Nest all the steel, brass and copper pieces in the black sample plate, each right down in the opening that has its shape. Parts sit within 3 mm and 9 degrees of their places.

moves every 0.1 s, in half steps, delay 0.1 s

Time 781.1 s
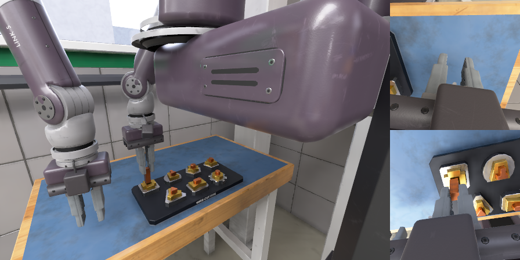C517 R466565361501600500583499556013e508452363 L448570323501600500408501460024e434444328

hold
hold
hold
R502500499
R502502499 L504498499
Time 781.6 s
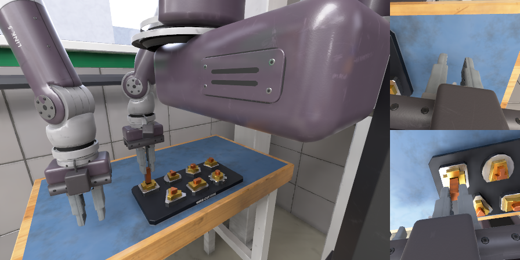C517 R466566361501600500583499556013e508452363 L448570324501600500408501460024e434444328

R504504499
R504508499
R504510499
R502510499
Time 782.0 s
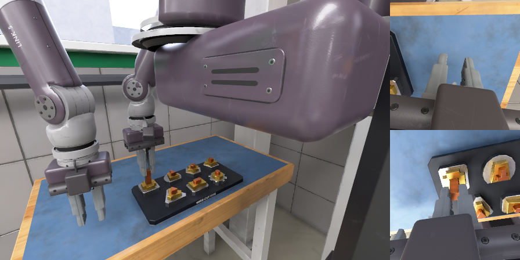C517 R467567361501600500583499556013e508454363 L448570324501600500408501460024e434445328

R502510499
R502508499
R502508499
R502508499
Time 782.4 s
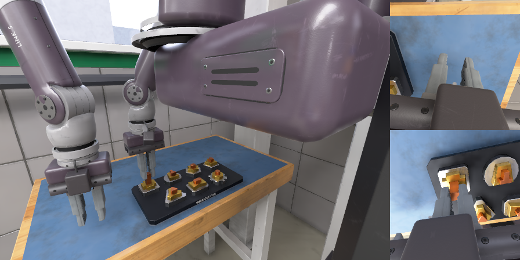C517 R466570361501600500583499556013e507456363 L448570324501600500408501460024e434445328

R502510499
R502510499
R502510499
R502508499
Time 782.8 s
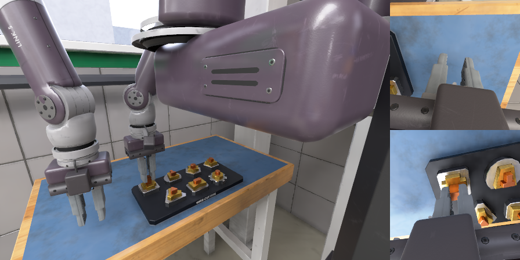C517 R467572361501600500583499556013e507458363 L448570324501600500408501460024e434445328

R502508499
R502508499
R502506499
hold
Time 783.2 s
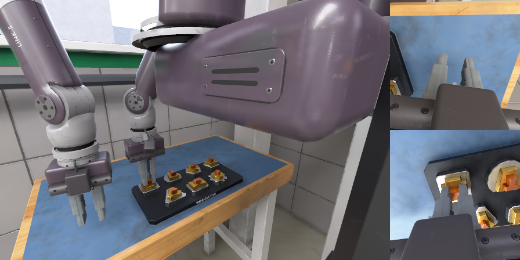C517 R467575361501600500583499556013e507461363 L448570324501600500408501460024e434445328

hold
R502498499500500500513
hold
hold
